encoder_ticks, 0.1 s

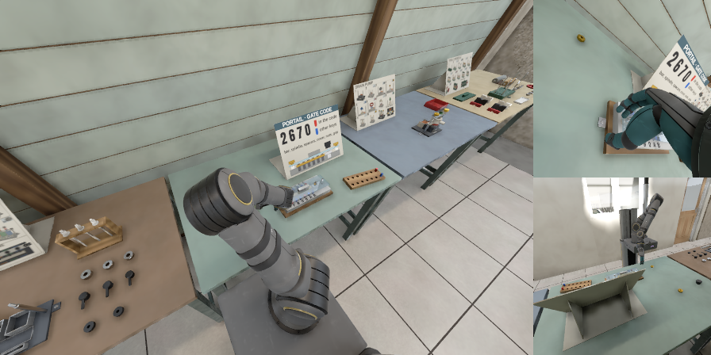R joints -46 37 -69 143 -52 -27 79, 389 -139 99, 0 0 -100, 87 -49 0, 39, tips 12 14 104, 20 65 105, 5 65 106. Torso joints 591. Base. Camera 8 120 762, 59 -33 -74, -49 -87 0
1530,2471,1261,3671,1451,1743,2944,39,12,14,104,20,65,105,5,65,106,591,0,0,2048

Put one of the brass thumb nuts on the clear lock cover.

1546,2471,1251,3684,1405,1636,2843,40,13,14,104,20,65,105,5,65,106,590,0,0,2048
